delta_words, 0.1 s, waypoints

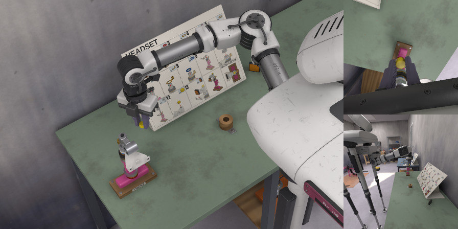R -195 1182 1022, 0 100 0, 90 0 -43, 19. Base. Camera 1398, -7 75 66, 100 9 0

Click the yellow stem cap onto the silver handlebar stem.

R left 42 up 55 near 48 tipaway 0 close 19 B500500500
